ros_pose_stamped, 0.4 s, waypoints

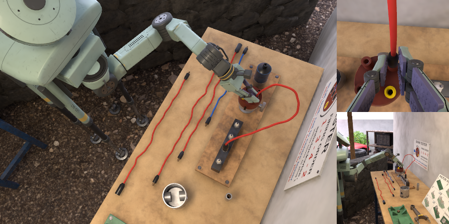R 822 191 175, 71 6 -70, 9 -100 0, 15. Camera 860 -307 1145, -28 28 -92, 87 48 -11
pose: {position: {x: 0.8216, y: 0.1909, z: 0.1750}, orientation: {x: -0.920, y: -0.039, z: -0.389, w: 0.018}}
gripper: {position: 0.0154}

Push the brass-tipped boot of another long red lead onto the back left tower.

pose: {position: {x: 0.8210, y: 0.1909, z: 0.1751}, orientation: {x: -0.920, y: -0.039, z: -0.389, w: 0.018}}
gripper: {position: 0.0262}
